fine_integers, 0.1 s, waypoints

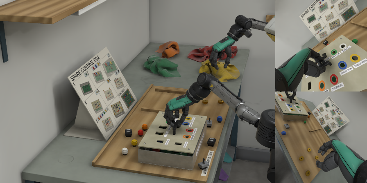R 422 -237 186, -1 0 -100, 88 48 -1, 26, tips 15 26 124, 24 68 125, 6 67 125, -10 40 66, -21 39 60. L 513 261 117, 6 -1 -100, -100 -2 -6, 7, tips 16 -36 124, 24 -57 126, 7 -57 125, -10 -43 56, -22 -42 51. Base. Camera 162 1782 898, 29 -88 -38, -95 -31 -2
42156,-23708,18578,-16026,-26951,60,2632,1492,2619,12413,2416,6781,12549,619,6719,12495,-969,4029,6571,-2144,3898,5969,51301,26129,11708,-22141,21790,-861,672,1591,-3559,12439,2406,-5712,12575,669,-5750,12536,-982,-4261,5567,-2213,-4238,5097,0,0,0

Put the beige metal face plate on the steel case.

42193,-23744,18543,-16227,-26865,43,2581,1512,2698,12365,2536,6792,12548,622,6714,12497,-973,4038,6538,-2124,3891,5966,51301,26129,10908,-22115,21659,-842,0,1894,-5551,11722,2182,-4525,12167,576,-4764,12041,-989,-4279,5538,-2151,-4151,5172,3,-5,-4
